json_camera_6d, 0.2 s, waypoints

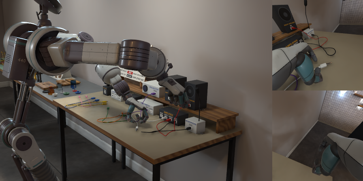R 227 86 1753, 21 90 39, 58 21 -79, 20, tips 24 30 133, 25 86 135, 9 54 93. L 7 207 2110, -5 99 -12, -99 -4 11, 15, tips 24 -33 133, 26 -83 135, 9 -54 93. Base. Camera 1571, 0 -97 -26
{"right": {"position": [0.227, 0.086, 1.753], "rotation": [0.788, -0.388, 0.478, 0.581, 0.210, -0.786], "gripper": 0.020, "thumb": [0.024, 0.030, 0.133], "index": [0.025, 0.086, 0.135], "middle": [0.009, 0.054, 0.093]}, "left": {"position": [0.007, 0.207, 2.110], "rotation": [-0.108, -0.129, -0.986, -0.993, -0.040, 0.114], "gripper": 0.015, "thumb": [0.024, -0.033, 0.133], "index": [0.026, -0.083, 0.135], "middle": [0.009, -0.054, 0.093]}, "base": [0.000, 0.000, 0.000]}

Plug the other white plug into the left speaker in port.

{"right": {"position": [0.226, 0.086, 1.754], "rotation": [0.788, -0.388, 0.478, 0.581, 0.209, -0.787], "gripper": 0.020, "thumb": [0.024, 0.030, 0.133], "index": [0.025, 0.086, 0.135], "middle": [0.009, 0.054, 0.092]}, "left": {"position": [0.007, 0.219, 2.102], "rotation": [-0.011, -0.127, -0.992, -1.000, -0.013, 0.013], "gripper": 0.016, "thumb": [0.024, -0.033, 0.133], "index": [0.025, -0.084, 0.135], "middle": [0.009, -0.054, 0.092]}, "base": [0.000, 0.000, 0.000]}
